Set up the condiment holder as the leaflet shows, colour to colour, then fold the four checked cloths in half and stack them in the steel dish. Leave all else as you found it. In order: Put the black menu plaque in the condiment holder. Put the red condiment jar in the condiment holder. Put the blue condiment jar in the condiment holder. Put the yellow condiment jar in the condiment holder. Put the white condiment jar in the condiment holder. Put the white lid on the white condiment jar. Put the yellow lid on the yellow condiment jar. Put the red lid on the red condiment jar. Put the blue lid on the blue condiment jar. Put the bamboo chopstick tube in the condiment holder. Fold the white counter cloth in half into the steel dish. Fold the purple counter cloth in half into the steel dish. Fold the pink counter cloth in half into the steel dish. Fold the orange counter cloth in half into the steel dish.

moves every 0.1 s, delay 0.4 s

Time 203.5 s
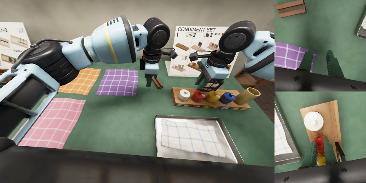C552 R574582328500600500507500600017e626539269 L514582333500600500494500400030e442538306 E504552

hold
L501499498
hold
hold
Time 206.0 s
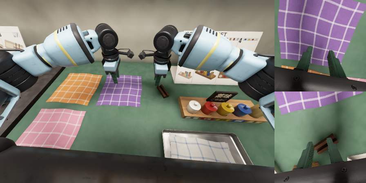C552 R524589342500600500507500600031e588541297 L470589347500600500494500400036e407542305 E504552

R478526505 L482525504
R487526503 L490526502
R493522501500499500500 L495520501
R498512500 L498511500
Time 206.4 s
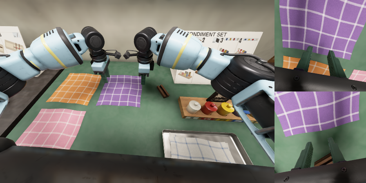C552 R507592347500600500507500600036e570543301 L455593351500600500494500400036e398544301 E504552

Le500499500
hold
R500500500
R500501500 L500501500
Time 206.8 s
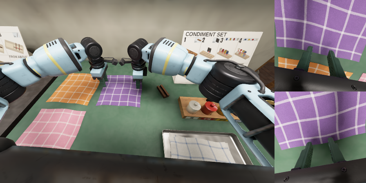C552 R503602349500600500506500600036e562547301 L451602352500600500494500400036e395549299 E504552

R500505500 L500505499
R500509500 L500509498
R500513500 L500513498
R499514500 L500514500
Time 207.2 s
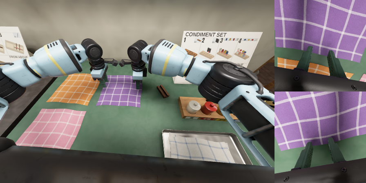C552 R502603349500600500506500600036e562548301 L451603352500600500494500400036e395549299 E504552

R500513500 L500513500
R500510500 L500510500
R500507500 L500507500
R500506500 L500506500
